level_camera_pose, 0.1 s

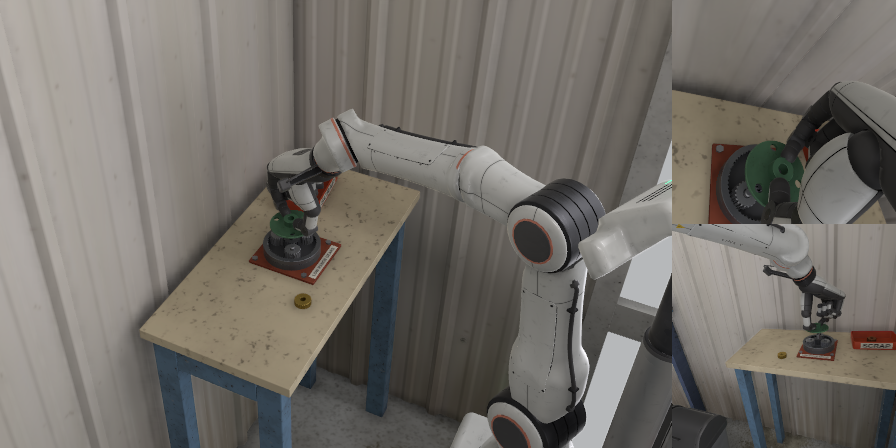R -59 1053 1245, -1 100 0, -57 0 82, 11, tips 24 41 155, 25 84 156, 9 64 89, -14 60 80, -31 60 72. Camera 1880, 1 65 76, 100 -2 0
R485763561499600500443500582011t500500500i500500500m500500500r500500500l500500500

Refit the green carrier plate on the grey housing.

R485764562499600500444500583000t502514495i502488494l501499501
